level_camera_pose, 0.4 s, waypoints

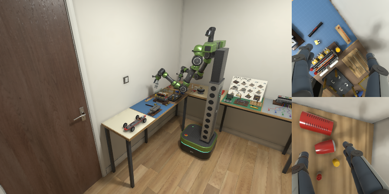R 570 884 2564, -9 87 49, 47 -39 79, 85, tips 0 -88 139, 12 15 157, -12 15 157. L 109 732 1955, -31 95 8, -11 -11 99, 126, tips 0 75 145, 12 -74 147, -12 -74 147. Base. Camera 1786, -1 42 91, 100 3 0
R642721891491587549547461579085t500500500i500500500m500500500 L527683739469595508489489599126t500500500i500500500m500500500 B500500500

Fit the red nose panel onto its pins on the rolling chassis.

R641727892503596529543472586085 L527683739470595508490489599126
